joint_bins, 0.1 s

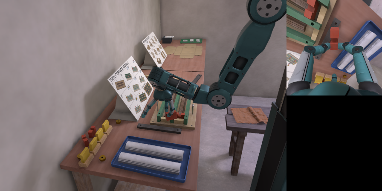R joints 14 12 99 -42 -107 -110, 399 -151 127, -8 2 -100, 17 99 1, 84, tips 0 -19 153, 16 9 152, -100 57 133. Torso joints 829. Base. Camera 359 715 701, 15 -87 -47, -99 -13 -8

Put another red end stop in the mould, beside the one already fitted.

134 137 113 126 127 138 120 128 128 128 128 128 128 128 128 128 128 128 128 128
